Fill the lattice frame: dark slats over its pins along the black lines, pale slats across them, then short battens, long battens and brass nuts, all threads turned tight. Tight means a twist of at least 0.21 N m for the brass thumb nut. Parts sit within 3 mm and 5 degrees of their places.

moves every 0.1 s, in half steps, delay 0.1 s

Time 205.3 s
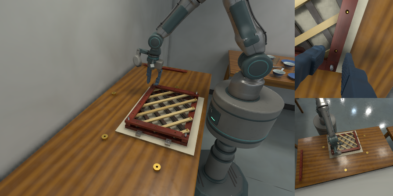C534 R508619470488599505407487535037e581489451

R516498541500482500500
R524496566500470500500
R531496593500460500500
R537496609500454500500
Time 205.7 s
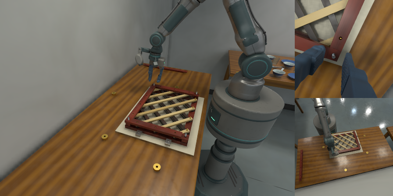C534 R511619482488599503402488517037e583489457

R539498618500450500500
R539498618500448500500
R541498617500448500500
R541496618500448500500
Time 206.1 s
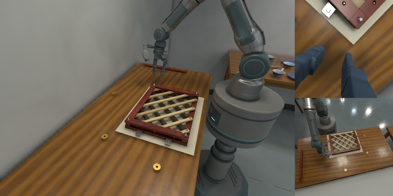C534 R518619503488599498402488487037e586490466

R541498617502448500500
R539498617502448501500
R539498615502448501500
R540498618502448501500
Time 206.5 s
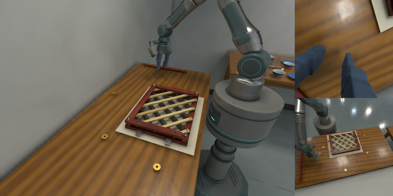C534 R527619530489599493415487450037e588496483

R541502617502448501500
R541508616501448498500
R540526615501448499500
R539546613501448499500
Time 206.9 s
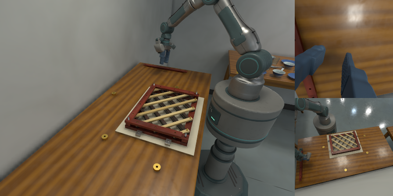C534 R535621554492599490438487422037e589506497

R536560603501454502500
R530560585503462501500
R521544555503476501500
R512524528502488499500
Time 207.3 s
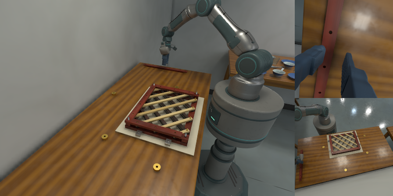C534 R541632571495599488460487409037e589518509

R504508509503496501500
hold
R501498497
hold
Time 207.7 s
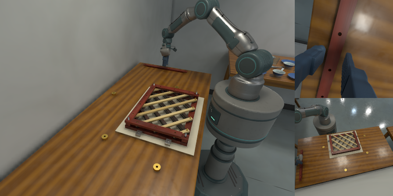C534 R541634573495599489463488408037e589522511

hold
hold
R501504497
R501514497
R499524498499498498500
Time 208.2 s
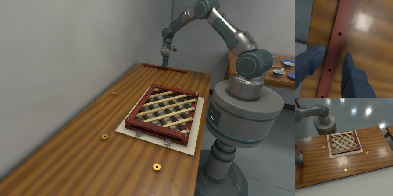C534 R541635573495599489463488408037e588522512

R500528500
R500524500
R503520497
R503512497
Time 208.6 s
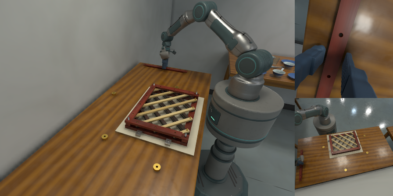C534 R541641573496599488463488408037e587526513

R503508497
R502502499
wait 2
R501498497500500500483
hold
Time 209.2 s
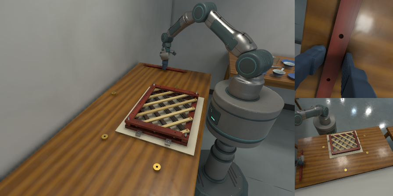C534 R541642573496599488463488408037e587527513

hold
hold
hold
hold
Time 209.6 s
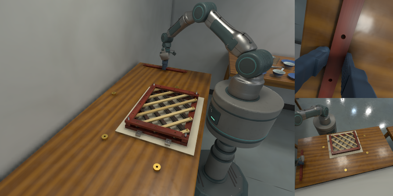C534 R541642573496599488463488408029e587527513

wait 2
R501492497
R502482495
R505460479501496502500
R509440459501488502500
R513424426500480500500
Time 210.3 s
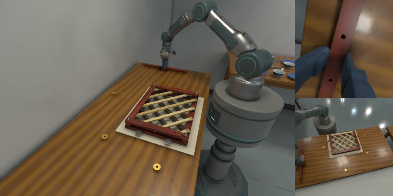C534 R541640572496599488464488407029e587524512

R515422401499472498500
R518430383499468498500
R522442376498466498500
R522462375498466500500
